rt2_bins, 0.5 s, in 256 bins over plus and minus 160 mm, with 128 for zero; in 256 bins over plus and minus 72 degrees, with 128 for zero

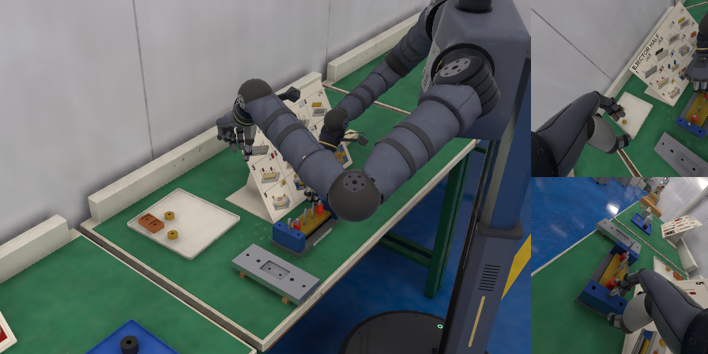R 364 -73 67, -6 5 -100, 48 88 2, 40, tips 15 19 124, 24 74 126, 7 74 125, -10 41 61, -21 39 56. L 539 169 352, 1 0 -100, -60 80 0, 31, tips 15 -24 125, 24 -70 126, 6 -70 125, -10 -40 66, -21 -39 60. Base. Camera 269 1363 1115, 15 -81 -57, -98 -18 0

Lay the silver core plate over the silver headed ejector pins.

0 124 108 165 127 127 128 151 127 129 128 128 128 128 127 128 128 128 128 130 128 128 130 104 143 76 128 128 103 0 128 154 127 128 102 127 128 102 127 128 128 128 128 128 128 128 128 128
